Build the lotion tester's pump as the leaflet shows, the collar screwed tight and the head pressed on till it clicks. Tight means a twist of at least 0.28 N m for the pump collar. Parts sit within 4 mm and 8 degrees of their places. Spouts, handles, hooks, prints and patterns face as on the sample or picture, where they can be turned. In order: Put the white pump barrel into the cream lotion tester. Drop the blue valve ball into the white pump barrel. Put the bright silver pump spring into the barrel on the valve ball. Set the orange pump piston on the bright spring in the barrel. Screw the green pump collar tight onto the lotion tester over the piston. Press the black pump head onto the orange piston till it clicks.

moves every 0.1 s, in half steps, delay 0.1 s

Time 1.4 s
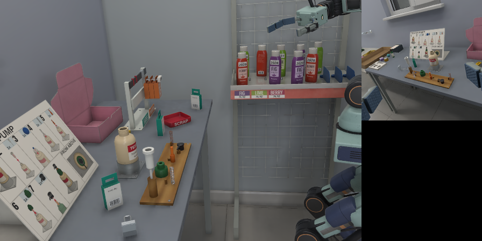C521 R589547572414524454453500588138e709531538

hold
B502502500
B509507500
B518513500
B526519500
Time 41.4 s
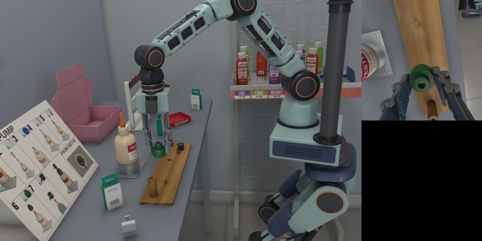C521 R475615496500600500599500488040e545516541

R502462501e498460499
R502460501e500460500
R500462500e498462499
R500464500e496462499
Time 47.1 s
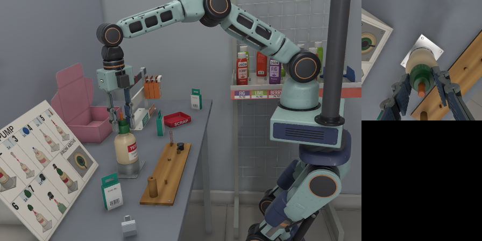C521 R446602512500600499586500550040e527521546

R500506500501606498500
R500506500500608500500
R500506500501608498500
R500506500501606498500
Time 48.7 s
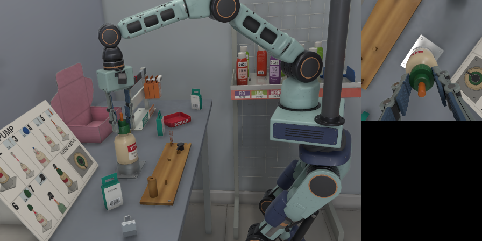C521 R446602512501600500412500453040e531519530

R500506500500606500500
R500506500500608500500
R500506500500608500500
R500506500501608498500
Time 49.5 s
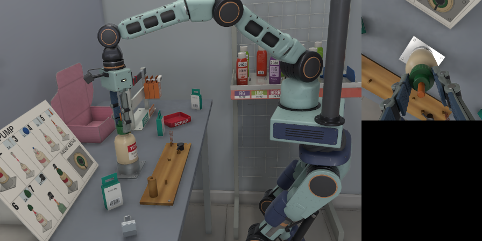C521 R446603512500600500451501587039e532520523

R500506500500538500500
R500506500498536499500
R502508501499536497500e502512475
R502508501499534497500e503526447
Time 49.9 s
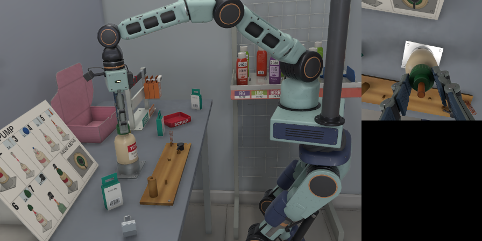C521 R446603512500600500477501597039e533521520

R501506498499522497500e503526454
hold
hold
hold
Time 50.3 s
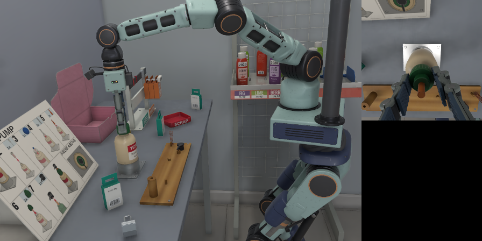C521 R446603512500600500490500599039e533524514

R500506500498500499513
hold
hold
hold
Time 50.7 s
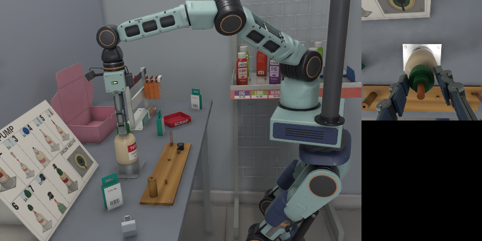C521 R446603512501600499490501600053e533524514

R501500498500480500500
R501500498500438500500
R500498500500404500500
R499498502499392502500
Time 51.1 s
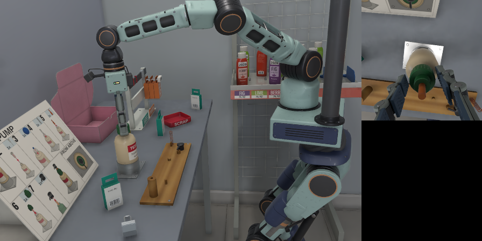C521 R446603511501600499461501592053e533523516

R499498502499390502500
R502500501500392500500
R500500500500392500500
R498500499499392502500
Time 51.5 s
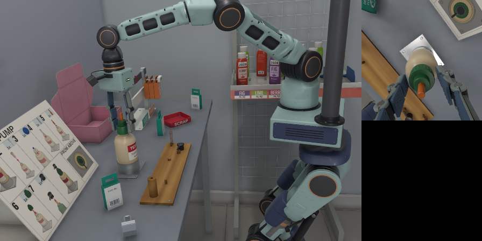C521 R446603512501600500406501534053e533521520

R500498500499392502500
R502500501500390500500
R500500500500390500500
R498500499500390500500
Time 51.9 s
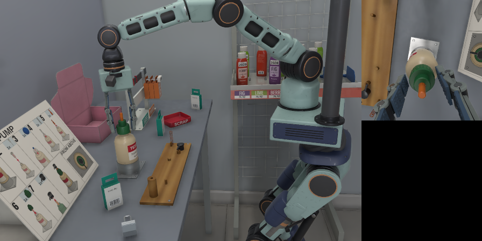C521 R446603512501600500411501454053e532519524

R500498500498390499500e497500512
R500498500498392499500
R500500500499392502500
R500500500499390502500
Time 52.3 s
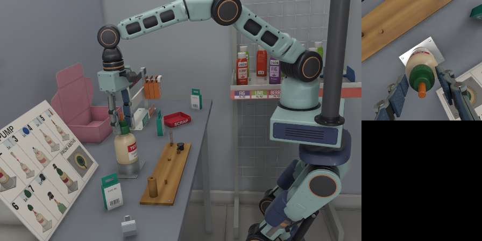C521 R446603512501600499473500404053e531519528

R500500500500392500500
R500500500500392500500
R500500500500392500500
R500500500500392500500
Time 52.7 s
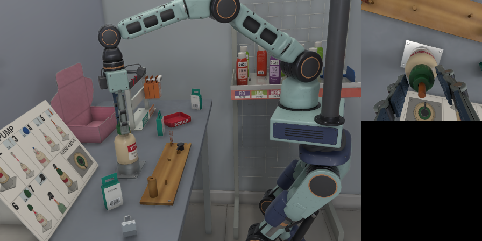C521 R446603512501600500552499415053e531518532

R500500500500390500500
R500500500500390500500
R500500500500392500500
R500500500499392502500
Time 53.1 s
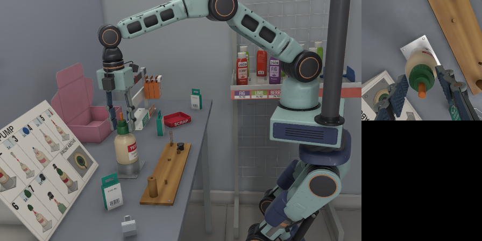C521 R446603512501600500598499480053e529519536

R500500500497390501500
R500498500500392500500
R500500500500390500500
R500500500500392500500
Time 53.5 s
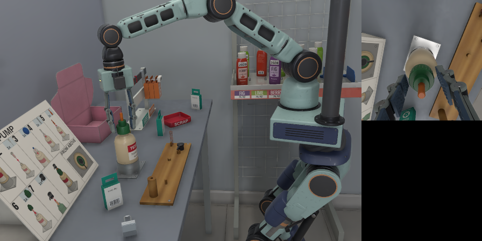C521 R446603512501600500581500558053e528519541

R499500502500392500500
R500500500500392500500
R500500500499406502500
R500500500499434502500
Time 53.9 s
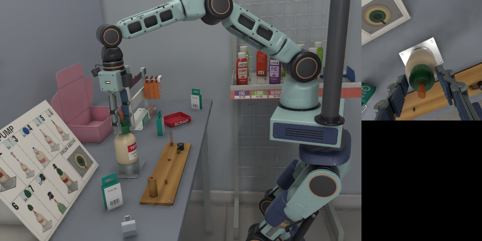C521 R446603512501600500515500599053e527521545

R500500500500456500500
R500500500500466500500
R500500500500466500500
R501500498500466500500e494508513
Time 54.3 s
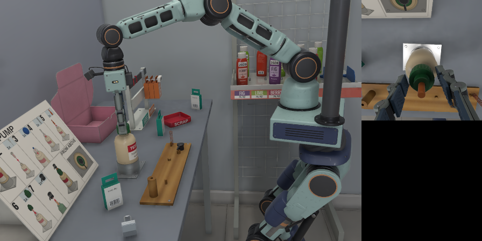C521 R446603512501600499484501599053e527521546

R501502498500470500500e486518532
R499500502500482500500
hold
hold
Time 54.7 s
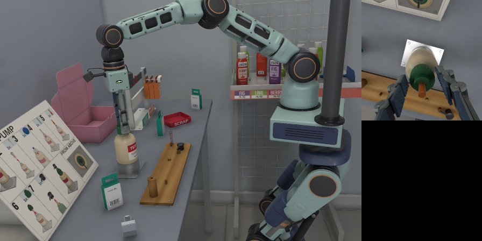C521 R446603512501600500463501593053e525523550

R500500500500500500483
hold
hold
hold
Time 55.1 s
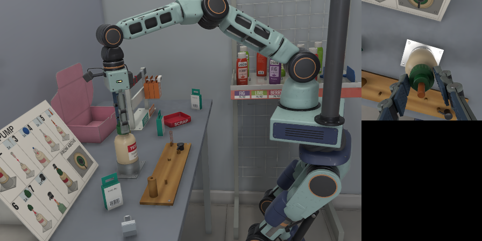C521 R446603512501600500463501593041e525523550

hold
R500498500500502500493
R500498500500502500504
R500498500500500500500
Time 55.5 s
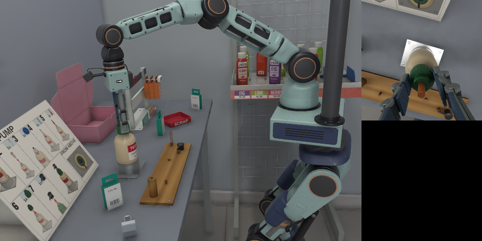C521 R446603512501600500464501593040e525523550

hold
hold
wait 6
R500498500500546500500
R500498500500590500500
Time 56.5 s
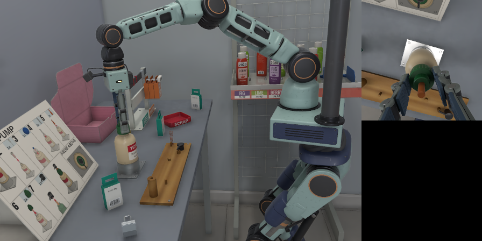C521 R446603512501600499476501597040e525523550

R500498500500606500500
R500498500500610500500
R500498500500610500500
R500498500500608500500
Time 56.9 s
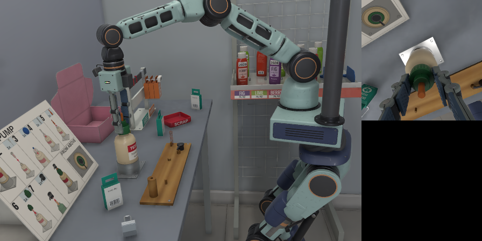C521 R446603512501600499545500589040e526521547

R500498500500610500500
R500498500500608500500
R500498500500608500500
R500498500500610500500
